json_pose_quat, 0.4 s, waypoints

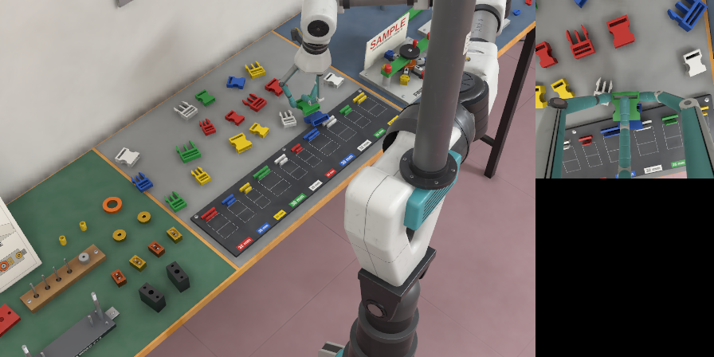R 471 -369 49, 12 -4 -99, -78 -63 -6, 39, tips 0 -30 200, 27 16 200, 14 -8 183. Camera -310 765 1362, 41 -51 -76, -79 -61 -1
{"arm": {"position": [0.471, -0.369, 0.049], "rotation": [0.006, -0.900, 0.431, -0.061], "gripper": 0.039, "thumb": [0.000, -0.030, 0.200], "index": [0.027, 0.016, 0.200], "middle": [0.014, -0.008, 0.183]}}

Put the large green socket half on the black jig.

{"arm": {"position": [0.429, -0.191, 0.049], "rotation": [0.007, -0.928, 0.369, -0.058], "gripper": 0.024, "thumb": [0.000, -0.019, 0.197], "index": [0.015, 0.000, 0.195], "middle": [0.013, -0.008, 0.183]}}
